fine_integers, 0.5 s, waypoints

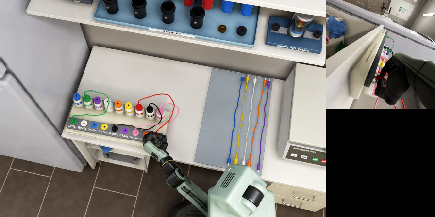R 450 307 836, 96 -10 -24, 13 98 12, 0, tips 22 41 127, 25 67 130, 8 54 76, -13 52 67. Base. Camera -177 210 2530, 41 4 -91, 6 -100 -2
45022,30708,83572,2044,18067,133,39,2198,4122,12746,2506,6693,13018,801,5448,7582,-1346,5208,6707,0,0,0

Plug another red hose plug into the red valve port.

45193,30502,81784,2143,18030,226,6,2808,6439,11632,3107,4293,11118,803,5367,7632,-1345,5217,6709,-2,-2,-1
